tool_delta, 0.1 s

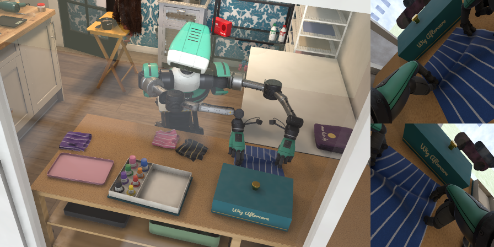R 343 1177 1345, 1 100 5, -4 5 -100, 49, tips 15 15 124, 24 79 125, 7 79 125, -10 40 66, -22 39 59. L 543 1177 1319, 0 100 1, 38 -1 93, 0, tips 11 -41 125, 24 -49 125, 6 -58 124, -10 -43 56, -22 -42 51. Base. Camera 1993, 4 59 81, 100 -7 0

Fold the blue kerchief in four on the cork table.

R500500502499500500501t500499500i500500500m499501501r500500500l500500500 L499500503500500500500t504485495i498504498m500505498r500500500l501501501 B500500500
